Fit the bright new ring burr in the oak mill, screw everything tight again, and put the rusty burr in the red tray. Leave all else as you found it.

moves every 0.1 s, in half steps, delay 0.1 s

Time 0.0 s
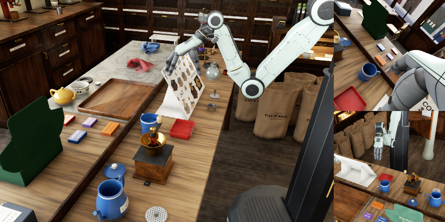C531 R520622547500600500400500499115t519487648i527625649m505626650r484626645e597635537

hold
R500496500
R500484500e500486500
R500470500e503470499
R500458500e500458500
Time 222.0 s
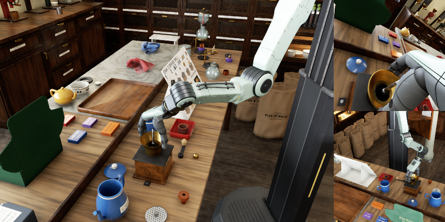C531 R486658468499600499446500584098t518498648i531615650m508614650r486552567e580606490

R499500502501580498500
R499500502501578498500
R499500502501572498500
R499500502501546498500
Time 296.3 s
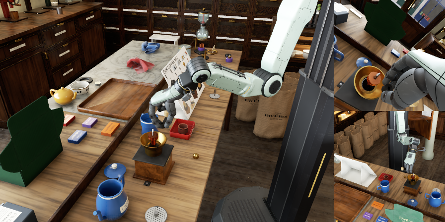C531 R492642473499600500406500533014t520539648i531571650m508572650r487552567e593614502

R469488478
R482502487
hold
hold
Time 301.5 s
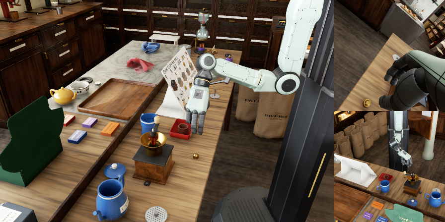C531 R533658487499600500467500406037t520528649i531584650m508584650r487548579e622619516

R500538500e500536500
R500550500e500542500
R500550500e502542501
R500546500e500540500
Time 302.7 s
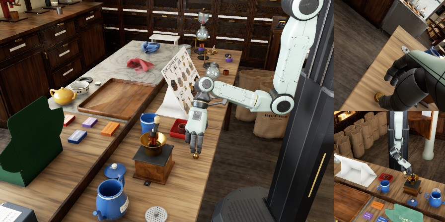C531 R533682487499600500467500406037t520528649i531584650m508584650r487548579e622644516

hold
hold
R499504502
R494518506
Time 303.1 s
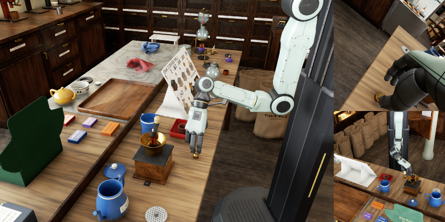C531 R533682487499600500467500406037t520528649i531584650m508584650r487548579e622643516

R491534508
R493548508
R498552503
R500542500
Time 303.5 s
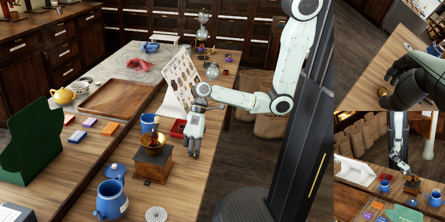C531 R532693489500600500467500406037t520528649i531584650m508584650r487548579e622643516

R500526500
R500512500
Rt499501500
hold
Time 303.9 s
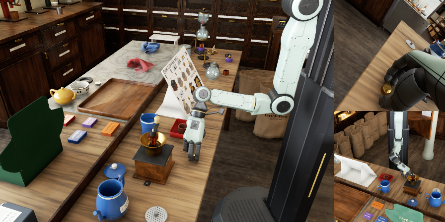C531 R531695489499600501467500406037t520528649i531584650m508584650r487548579e622643516

hold
Rt499505500i500496500m500496500
R500504500497498501500t499506500i500495500m500495500
Ri500495500m500495500
Rt500508499i500495500m500495500
R498506499500498500500t500508499i500495500m500495500
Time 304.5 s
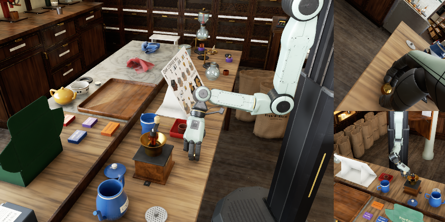C531 R532695489499600500468500405030t520530649i531579650m508579650r487548579e622643516

Ri500495500m500495500
Ri500495500m500495500
Rt499506500i500494500m500495500
Rt499506500i500494500m500495500
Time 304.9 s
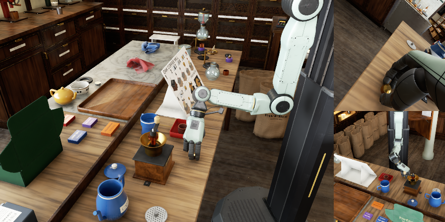C531 R531695489499600501469500405021t520534649i531574650m508573650r487548579e622643516

R499506497497498501500t500504499i500498499m500499499
Rt500510497i499497498m500497498r500501498
R500506500t501516495i499495498m500495497r500500496
R500500500500502500500t501519494i499494498m500494497
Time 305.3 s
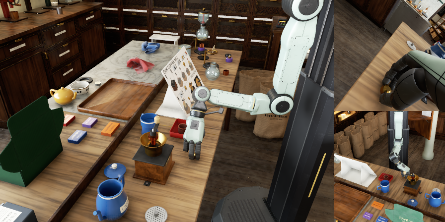C531 R531695489499600500469500405018t520534649i531572650m508571650r487549578e622643516

R501494498500504500500t501518495i499493498m499493497r500500496
R501488498t500516496i498491497r500500497
R500486500m499492497r500500497
R500490500r500501497
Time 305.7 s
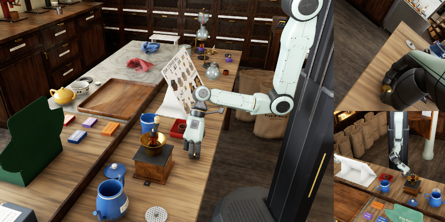C531 R531693489499600500468500405016t520536649i531572650m508572650r487548573e622643516

hold
Rr500501497
hold
R500498500r500501497
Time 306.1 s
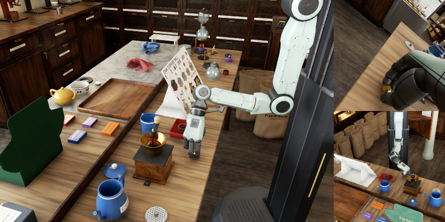C531 R531692489499600500468500405016t520536649i531572650m508571650r487550570e622643516

R500490500e500492500
R500478500e500478500
R500464500r500501499e500464500
R500450500e500458500
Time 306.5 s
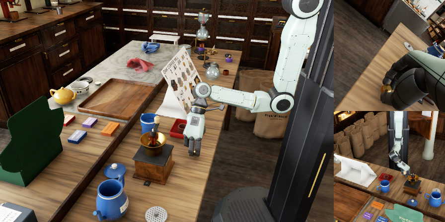C531 R531686489499600500468500405016t520536649i531572650m508571650r487551568e622639516

R500448500e500458500
R500454500e500460500
R500460500e500460500
R500462500e500460500
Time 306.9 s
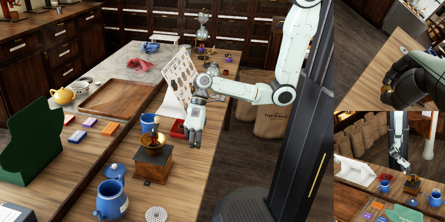C531 R531676489499600500468500405016t520536649i531572650m508571650r487551567e622630516

R500462500e500460500
R500462500e500460500
R500464500e502460501
R500474500e503462499
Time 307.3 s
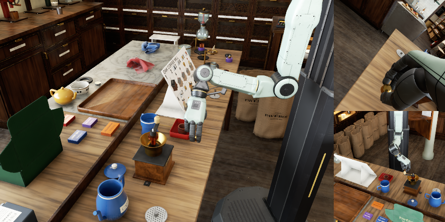C531 R531668489499600500468500405016t520536649i531572650m508571650r487551567e622621516

hold
hold
hold
hold
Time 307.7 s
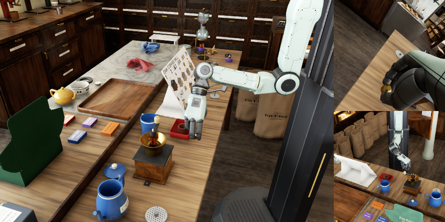C531 R531667489499600500468500405016t520536649i531572650m508571650r487551567e622619516

hold
R485488494500496500500
R468476487500490500500
R455466479500480500500
R445460476500470500500
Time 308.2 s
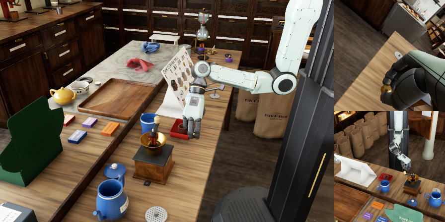C531 R527664487499600500473500404016t520536649i531572650m508571650r487551567e613618516

R441456474498466499500
R443456475498466499500
R443456475500466500500
R443456475500466500500
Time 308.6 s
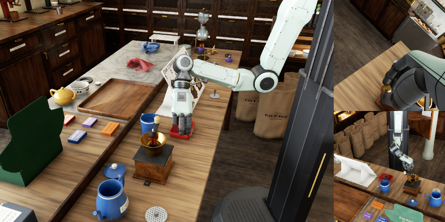C531 R514655481499600500498500400016t520536649i531572650m508571650r487551567e591614515

R441458474500466500500
R441458474500466500500
R441458474500468500500
R441460474500468500500
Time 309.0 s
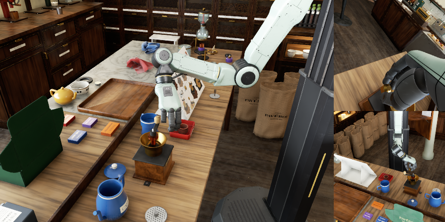C531 R502646475499600500525500403016t520536649i531572650m508571650r487551567e570605511

R441464474500468500500
R443470475500468500500
R456486480499474502500
R470502488499484502500
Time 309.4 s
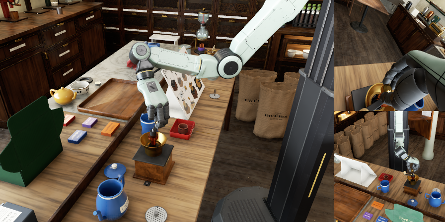C531 R488639469500600500549500413016t520536649i531572650m508571650r487551567e553592506

R487506495502492501500
hold
R500498500499500502500
hold
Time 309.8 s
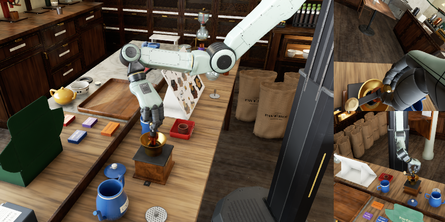C531 R486640468499600500552500415016t520536649i531572650m508571650r487551567e551590505

R500500500
hold
R501504498500494500500
R502510497500486500500
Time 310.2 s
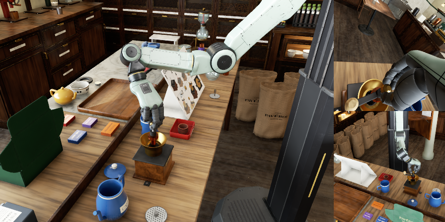C531 R486640468499600499554500416016t520536649i531572650m508571650r487551567e550589505

R502514497500484500500
R501514498500484500500
R500514500500484500500
R500512500500486500500
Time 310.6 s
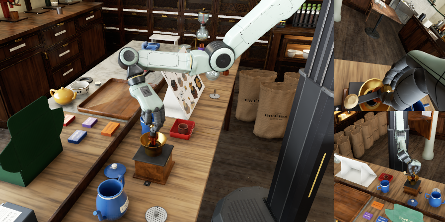C531 R487643468499600499564500423016t520536649i531572650m508571650r487551567e548586503

R500508500500492500500
hold
hold
R500502500502534501500
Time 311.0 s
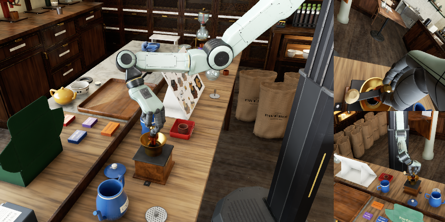C531 R486644468499600499566500425016t520536649i531571650m508571650r487551567e547585503

R500502500500570500500
R500502500500584500500
R500502500500586500500
R500502500497588501500t503517495m500493497
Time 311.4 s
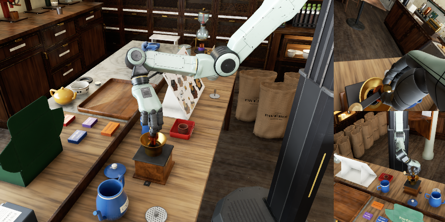C531 R486644468500600501523501403016t519536649i531571650m508571650r487551567e561599508

R500502500497588501500
R502502501499584502500
R502502501499580502500
R502502501500578500500
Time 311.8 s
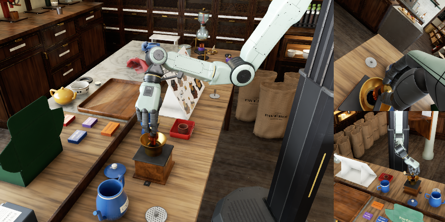C531 R486644468499600500460500408016t519536649i531571650m508571650r487551567e578609509

R502502501500576500500
R502502501499572502500
R503502499499570502500
R503502499500568500500
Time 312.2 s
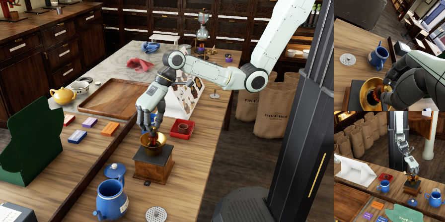C531 R486644468499600500418499443016t520536649i531572650m508572650r487551567e589613508

R500502500500568500500
R500502500500568500500
R501502498500568500500
R501502498500568500500
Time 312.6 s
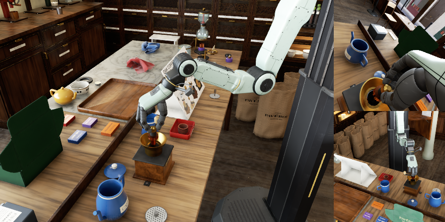C531 R486644468500600499400500497016t520536649i531572650m508572650r487551567e592614504

R501502498502568501500
R501502498502572501500
R500502500500576500500
R500502500501580498500
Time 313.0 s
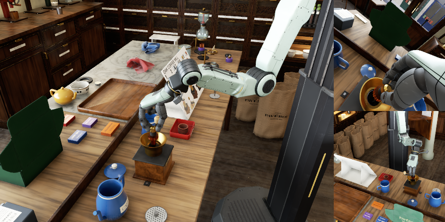C531 R486644468499600499413499548016t520536649i531572650m508571650r487551567e588611498

R500502500501582498500
R498502499501584498500
R498502499501584498500
R500500500500572500500
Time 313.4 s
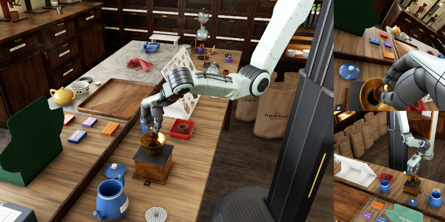C531 R486644468499600500450500587016t520536649i531572650m508571650r487551567e575603487

R500500500500542500500
hold
hold
Rt502514496m500494497
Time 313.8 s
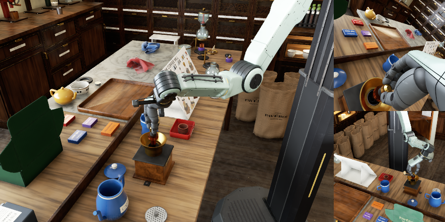C531 R486644468499600500475500597016t520536649i531572650m508571650r487551567e571600485

R498502499t501506499i499496499m500497499
Rt499500500i500501500m500501500
R498502499500494500500t500499500
R498502499500464500500i500501500m500501500
R500502500500434500500t500499500i500501500m500501500
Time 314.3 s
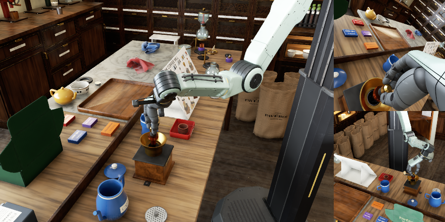C531 R486644468499600500463500593020t519534649i531573650m508573650r487551567e574602486

R502500501500420500500t500498500i500502500m500502500
R502498501500416500500t500495500i500507500m500507500r500499502
R502500501499416502500t500495500i500508500m500509500r500498506
R500502500499420502500t500497500i500506500m500506500r500499506
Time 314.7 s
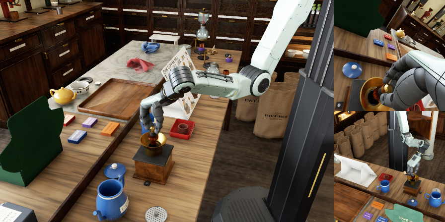C531 R486644468500600500420500561027t519531649i531577650m508578650r487551568e586610496

R500500500499426502500t500501500i500502500m500502500r500499507
R500500500499430502500r500499506
R499500502499432502500r500499505
R499500502500434500500r500499503
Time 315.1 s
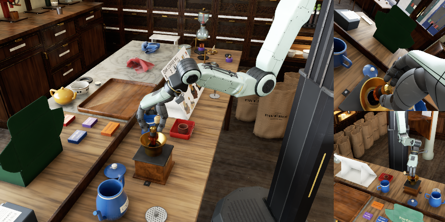C531 R486644468499600500400499509032t520531649i531581650m508582650r487549577e592614504

R502502501500434500500r500500502
R500500500498434499500
R499500502498434499500
R497500501500434500500
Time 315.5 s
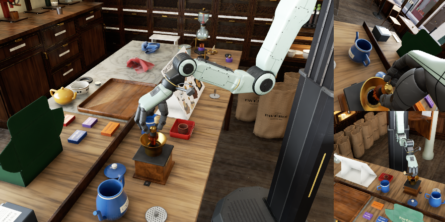C531 R486644468499600500409500459031t520531649i531581650m508582650r487549580e590613508

R500502500500432500500
R500500500498430499500
R500500500499428497500
R499500502501424498500
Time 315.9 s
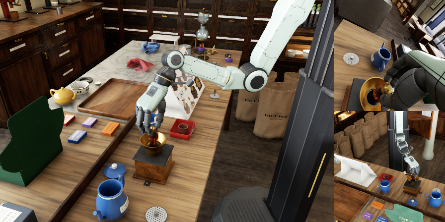C531 R486645468499600500441499419031t520531649i531581650m508582650r487549580e581610509

R499500502501420498500
R500500500499418497500
R500498500499416497500
R500498500501414498500
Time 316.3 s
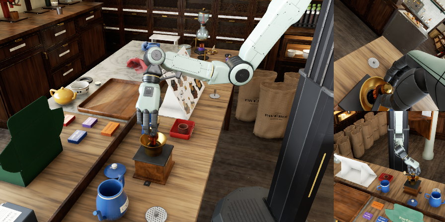C531 R486645468499600500498500400031t520531649i531581650m508582650r487549580e564601509

R500498500501414498500
R500498500501416498500
R500498500501432498500
R501498498501464498500
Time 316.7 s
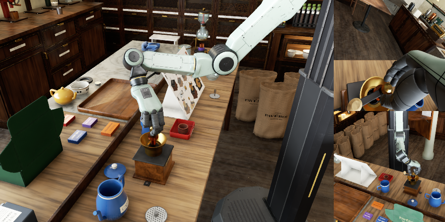C531 R486645468499600499558500418031t520531649i531581650m508582650r487549580e548587504

hold
hold
R501498503502500501500
hold
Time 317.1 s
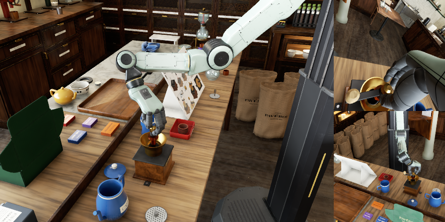C531 R486644468500600499565500424031t520531649i531581650m508582650r487549580e547586503

hold
Rt500504500i500497500m500497500
Rt500506500i500495500m500495500
R500500500500502500500i500495500
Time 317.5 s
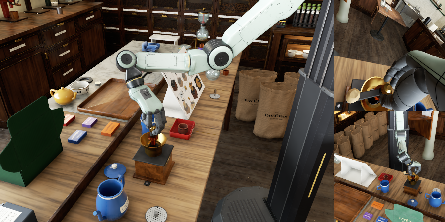C531 R486644468499600500566500425028t520533649i531580650m508580650r487549580e547586503

Rt500505500i500494500m500495500
Rt500500499i500494500m500495500
Ri500494500m500495500
R500500500500502500500t500504499i499498499m500499499
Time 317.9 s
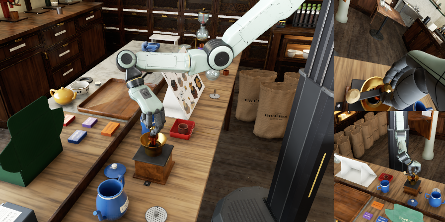C531 R486644468499600500565500424020t520536649i531574651m508575650r487549580e547586503

Rt501511498i499497498m500498498r500500498
Rt501517496i499495497m500496497r500500496
R500500500500506500500t502517495i499492497m500494497
R501500498500536500500r500500496
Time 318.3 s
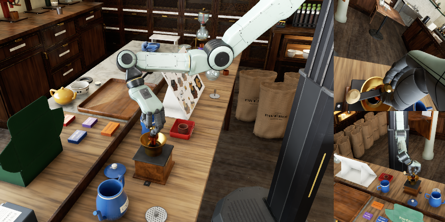C531 R486644468499600500564500423017t519538648i531574650m508575649r487549577e548586503

R503500499500566500500t502515496i498492498m500493498r500500497
R503500499497580501500r500500497
R501500498497584501500r500501497
R500500500500586500500
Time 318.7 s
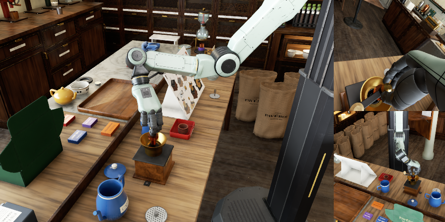C531 R486644468500600500512500401017t519538648i531574650m508574650r487549573e562599509

R501500498500586500500r500501497
R501500498499582502500
R501500498499578502500r500501497
R498500499499576502500
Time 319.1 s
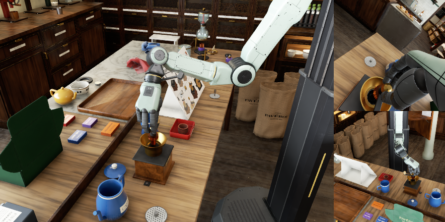C531 R486644468500600500451500413017t519538649i531574650m508574650r487550570e579609510

R498502499499572502500
R499500497500570500500r500501499
R498500499500568500500
R498502499500566500500
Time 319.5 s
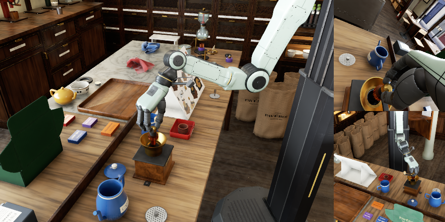C531 R486644468500600499417500445017t519538649i531573650m508574650r487551568e590613508

R498500499502566501500
R498500499502566501500
R498500499502564501500
R498500499500566500500
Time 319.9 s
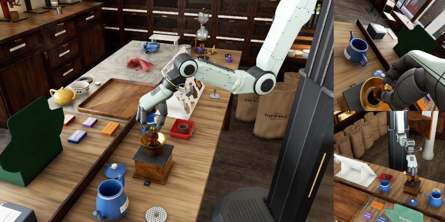C531 R487644468499600499400499492017t519538649i531573650m508574650r487552568e593614504

R498502499500568500500
R498502499503572499500
R498500499503574499500
R497502501501578498500
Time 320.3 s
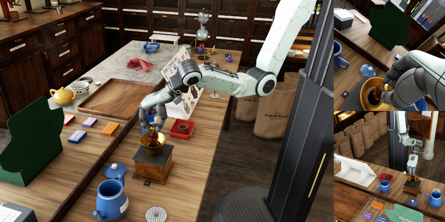C531 R487644468499600499410499543017t519538649i531573650m508574650r487552568e588611498

R497502501501582498500
R497500501501586498500
R497502501502586497500
R497500501502570497500
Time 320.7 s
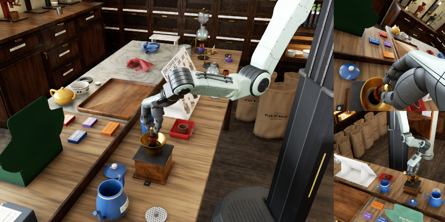C531 R486645468498600499459500591017t519537649i531573650m508573649r487552568e575603487

R499500502501536498500
hold
hold
hold
